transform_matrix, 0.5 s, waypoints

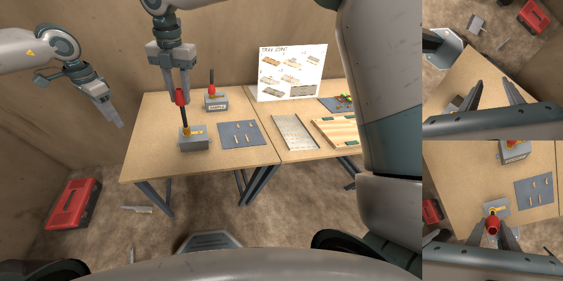R 570 62 254, 0 0 -100, -35 -94 0, 41. L 569 328 171, 0 0 -100, 63 77 0, 56. Camera 132 -5 545, 63 -6 -77, -9 -100 0
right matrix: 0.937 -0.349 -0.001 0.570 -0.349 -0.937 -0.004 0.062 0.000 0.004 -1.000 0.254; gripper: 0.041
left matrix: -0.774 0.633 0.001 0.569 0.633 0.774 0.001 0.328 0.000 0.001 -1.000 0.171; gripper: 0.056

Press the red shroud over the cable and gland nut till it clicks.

right matrix: 0.937 -0.349 -0.001 0.570 -0.349 -0.937 -0.003 0.062 0.000 0.003 -1.000 0.217; gripper: 0.031
left matrix: -0.774 0.633 0.001 0.569 0.633 0.774 0.002 0.328 0.001 0.002 -1.000 0.172
